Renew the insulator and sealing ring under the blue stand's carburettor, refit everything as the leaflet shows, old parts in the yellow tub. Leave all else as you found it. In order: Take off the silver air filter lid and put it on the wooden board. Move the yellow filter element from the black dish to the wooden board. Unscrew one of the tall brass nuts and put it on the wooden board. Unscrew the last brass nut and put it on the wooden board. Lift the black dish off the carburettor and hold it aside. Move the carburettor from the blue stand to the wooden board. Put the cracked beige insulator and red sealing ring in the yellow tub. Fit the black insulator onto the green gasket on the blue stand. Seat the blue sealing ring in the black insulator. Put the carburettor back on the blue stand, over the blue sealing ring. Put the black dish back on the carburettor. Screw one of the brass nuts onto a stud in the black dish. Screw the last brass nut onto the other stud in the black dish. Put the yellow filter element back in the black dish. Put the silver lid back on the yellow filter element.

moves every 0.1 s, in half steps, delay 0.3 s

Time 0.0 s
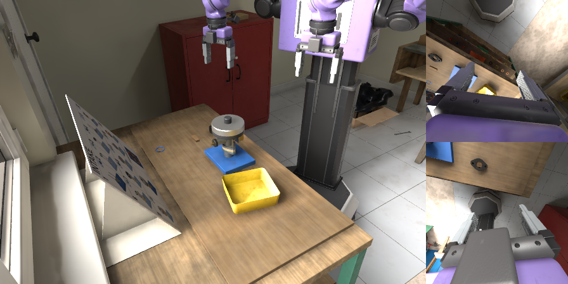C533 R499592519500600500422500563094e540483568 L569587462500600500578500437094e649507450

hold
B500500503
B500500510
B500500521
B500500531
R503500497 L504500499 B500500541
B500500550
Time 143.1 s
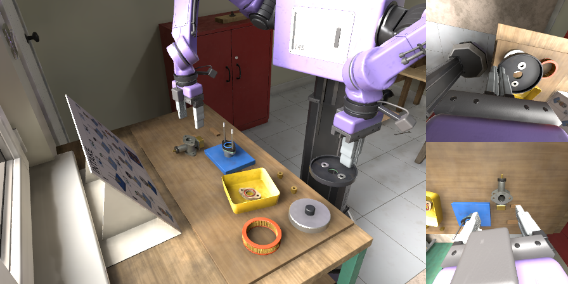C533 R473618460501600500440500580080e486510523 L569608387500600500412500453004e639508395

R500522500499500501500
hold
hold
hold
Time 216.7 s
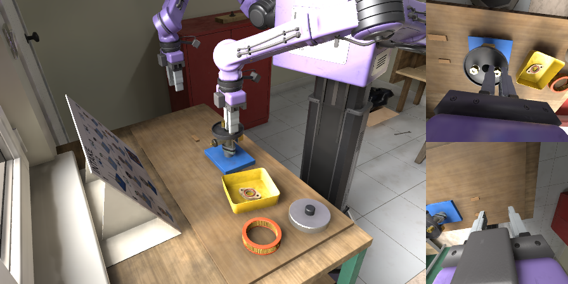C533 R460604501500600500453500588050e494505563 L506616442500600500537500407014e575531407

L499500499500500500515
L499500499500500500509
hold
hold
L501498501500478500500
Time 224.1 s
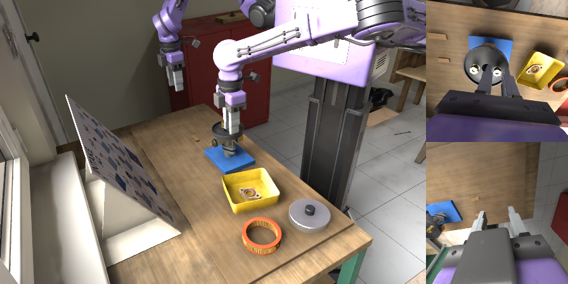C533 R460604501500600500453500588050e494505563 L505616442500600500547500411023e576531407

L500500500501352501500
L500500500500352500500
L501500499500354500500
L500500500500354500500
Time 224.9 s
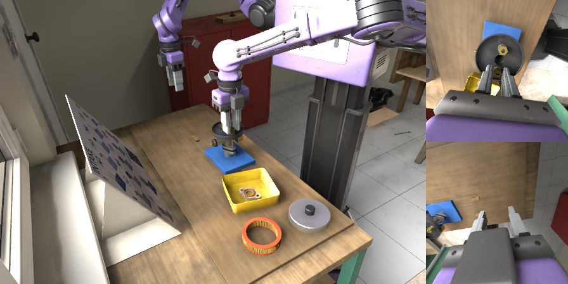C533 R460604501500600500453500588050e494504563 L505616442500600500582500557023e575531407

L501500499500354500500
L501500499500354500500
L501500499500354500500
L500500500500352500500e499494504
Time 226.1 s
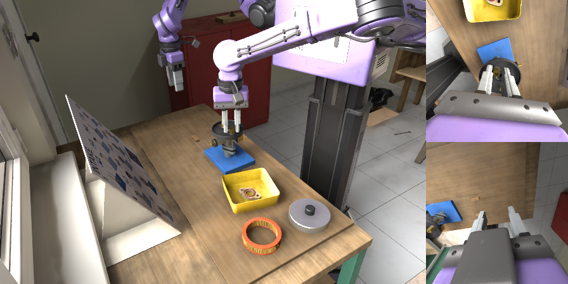C533 R460604501500600500453500588050e494504563 L505616442500600500400500491023e575529407

L500500500500464500477
hold
hold
hold
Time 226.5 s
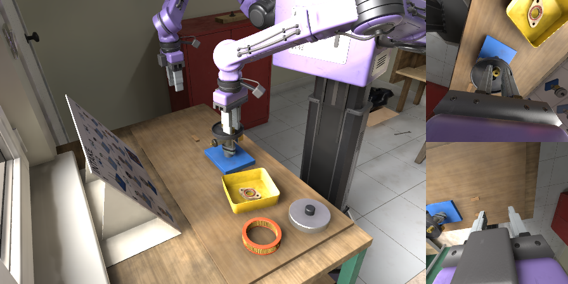C533 R460604501500600500453500588050e494505563 L505616442499600500433500426023e575529408

L500500497500524500500
L500500497500568500500
L500500497500612500500
L500500497500638500500
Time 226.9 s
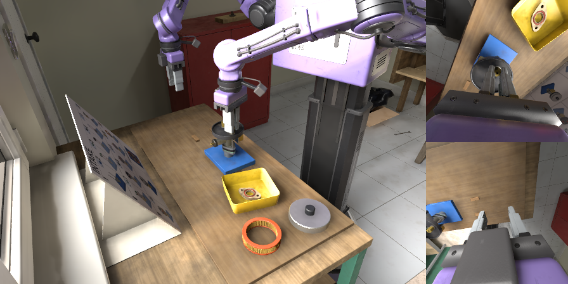C533 R460604501500600500453500588050e494505563 L505616443500600500436500423014e575528408

L500500497500646500500
L499500499500648500500
L497500497500648500500
L497500497499650501500
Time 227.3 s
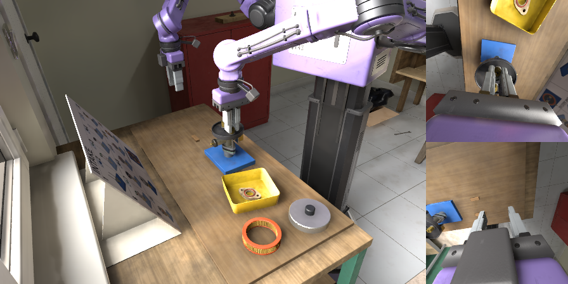C533 R460604501500600500453500588050e494505563 L506616443500600500406500465014e575529408

L497500497499650501500
L497500497499650501500
L497500497500648500500e499500501
L496500499500648500500
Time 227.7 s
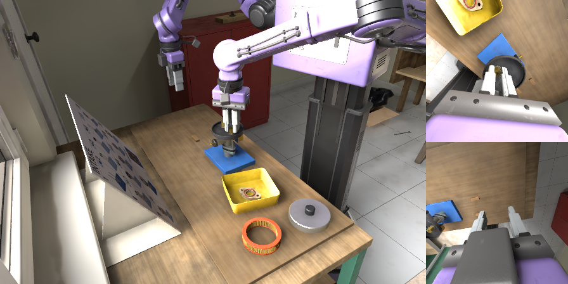C533 R460604501500600500453500588050e494505563 L506616443501600500413500549014e575530407

L496500499500648500500
L496500499501650501500
L496500499501650501500
L496500499501650501500
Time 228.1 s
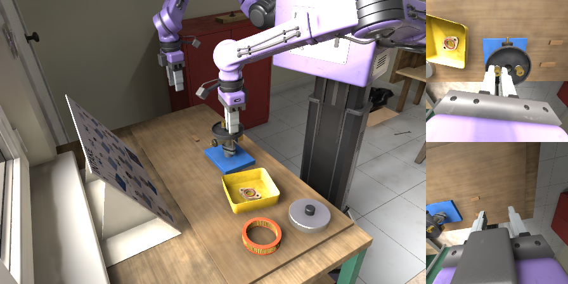C533 R460604501500600500453500588050e494505563 L506616442501600500481500598014e575530407

L497500500501650501500
L497500500501650501500e500498500
L496500501501648501500
L496500501500648500500
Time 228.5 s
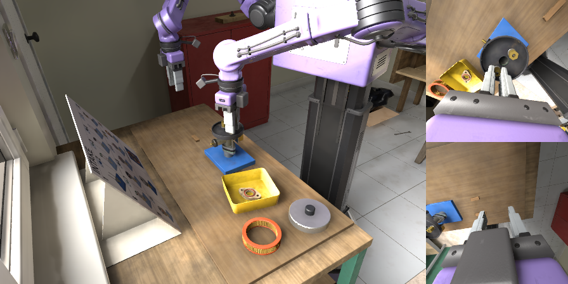C533 R460604501500600500453500588050e494505563 L506616442501600500563500577014e575531407

L499500501500650500500
L499500501500650500500
L499500501500650500500
L499500501500648500500
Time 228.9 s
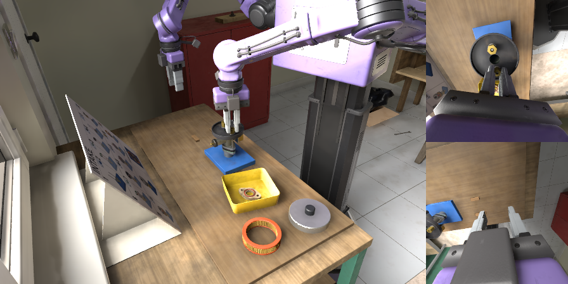C533 R460604501500600500453500588050e494504563 L506616442500600500600500502014e575531407

L499500501500626500500
L500500500500582500500
hold
L500500500
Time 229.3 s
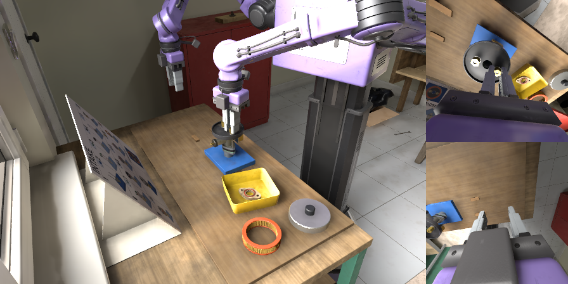C533 R460604501500600500453500588050e494504563 L505616442500600500565500424014e575531407

hold
hold
L500500500500502500514
L500500500500502500511
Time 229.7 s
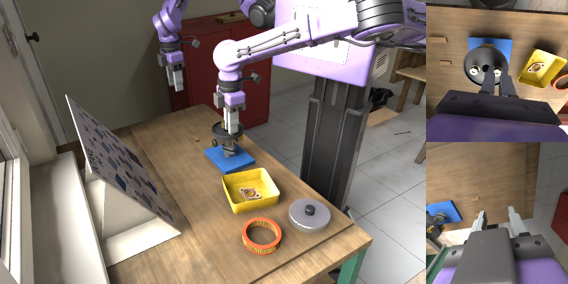C533 R460604501500600500453500588050e494504563 L505616442500600500535500406015e576531406

hold
hold
hold
hold
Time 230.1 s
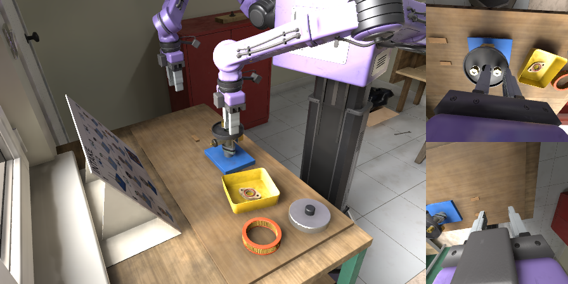C533 R460604501500600500453500588050e494504563 L505616442500600500534500406026e575532406

L501482501
L501464499
L503448494500496500500
L507448484500490500503
L510464467500480500500
L515488448500470500500
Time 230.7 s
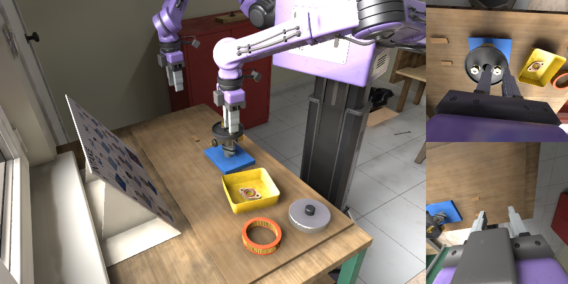C533 R460604501500600500453500588050e494504563 L505613442500600500534500406026e576530406

L522516426501458499500e532498470
L528534409501450499500e538508462
L532544399500444500500
L534546398500442500500
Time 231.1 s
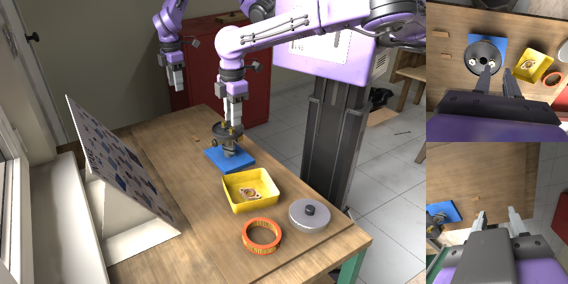C533 R460604501500600500453500588050e494504563 L507607438500600500543500410029e580527404

L532548397500440500500
L534548395500440500500
L534548395499440499500
L532546397499440499500
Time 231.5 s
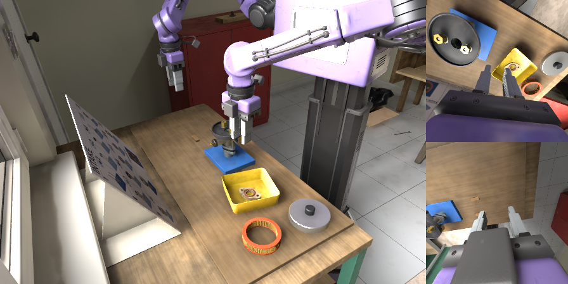C533 R460604501500600500453500588050e494505563 L512613422500600500569500428029e587529397

L532548397500440500500
L532548397500440500500
L534548395499440501500
L534546395500442500500
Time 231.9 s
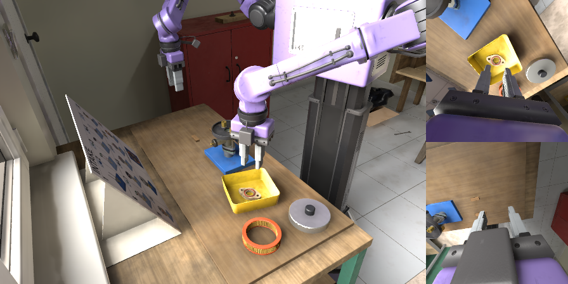C533 R460604501500600500453500588050e494505563 L517622404500600500590500457029e593533391

L534546398500444500500
L531542404500446500500
L525536421497454500500
L518526442497466500500
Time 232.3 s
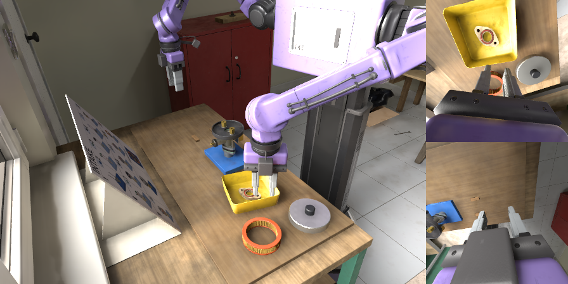C533 R460604501500600500453500588050e494505563 L522630386500600500600500491029e598539387

L511516466497480500500
hold
hold
L500500500500500500500
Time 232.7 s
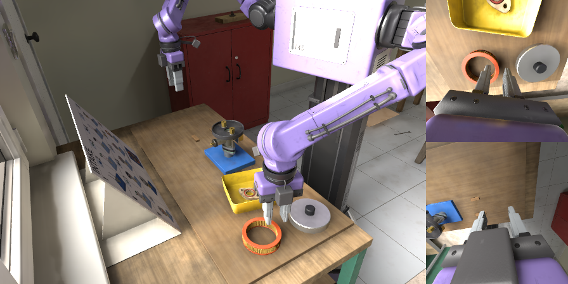C533 R460604501500600500453500588050e494505563 L527636371500600500598500519029e601544385

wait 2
L500512500
L500524500
L501534501
L500534500
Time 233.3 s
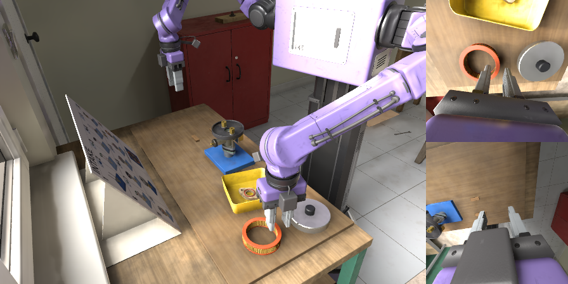C533 R460604501500600500453500588050e494505563 L528637369500600500597500523029e601545385

L500526500
hold
hold
hold
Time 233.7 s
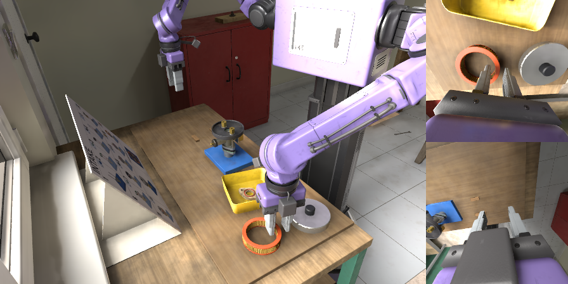C533 R460604501500600500453500588050e494505563 L528642370500600500597500523029e600548385

L501500501500500500471
hold
L500500500
hold
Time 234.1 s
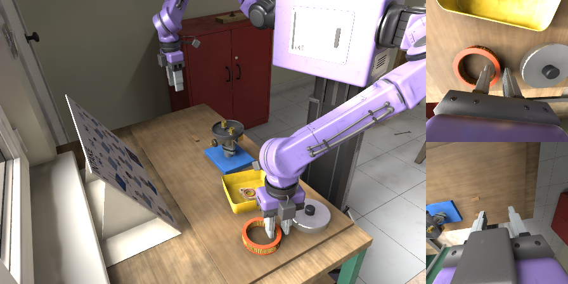C533 R460604501500600500453500588050e494505563 L527644369500600500597500523029e600549385

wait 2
L500482500
L500460503
L497430511
L494410525
L490406552
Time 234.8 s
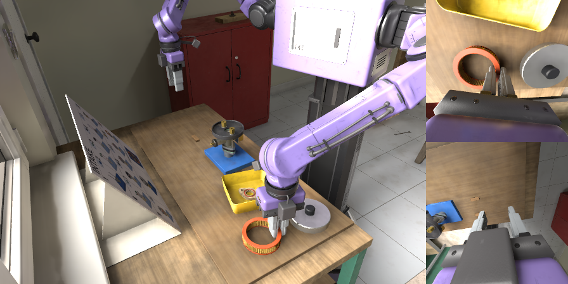C533 R460604501500600500453500588050e494505563 L528643370500600500597500523011e600548385

L486414576
L481432599
L478448613
L478458622
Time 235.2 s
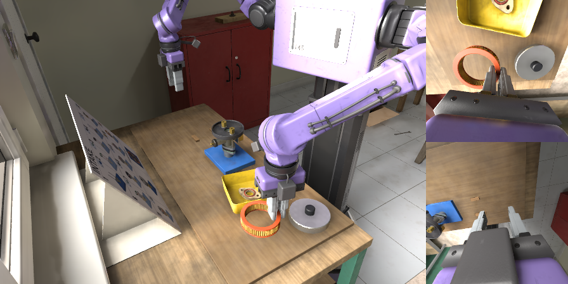C533 R460604501500600500453500588050e494505563 L527630373500600500597500523011e602540385

L478462625
L476462626e466466528
L475462625
L475464625
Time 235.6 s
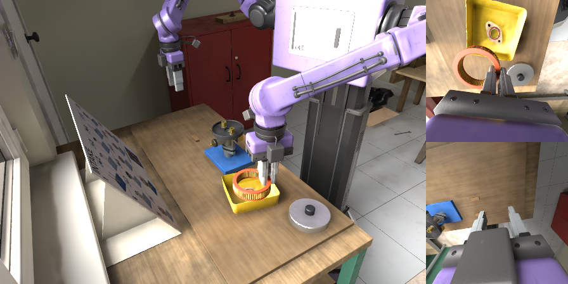C533 R460604501500600500453500588050e494505563 L523620391500600499597500523011e601533387

L476464626
L478464625
L478462625
L476464620
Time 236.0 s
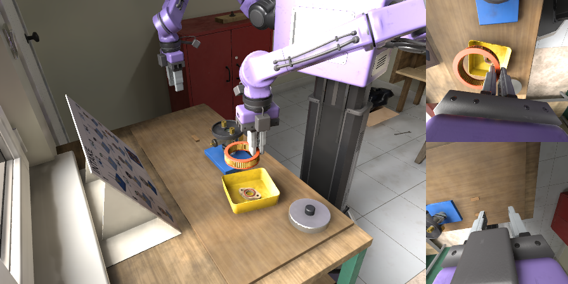C533 R460604501500600500453500588050e494505563 L519613413500600499597500523011e594527392

L478468613
L482484595
L486502574
L492524548
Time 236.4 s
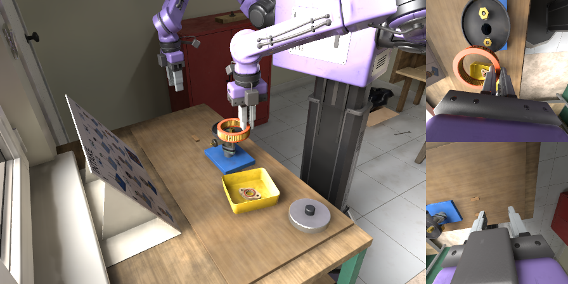C533 R460604501500600500453500588050e494505563 L515607434500600499597500523011e586524400

L496534527
L499530510
hold
hold
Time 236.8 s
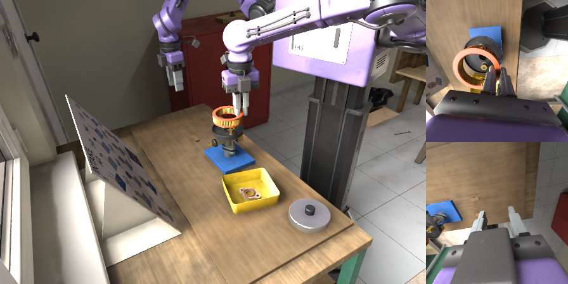C533 R460604501500600500453500588050e494505563 L513606448501600499597500523011e580524406

hold
hold
L500506500
L499514499
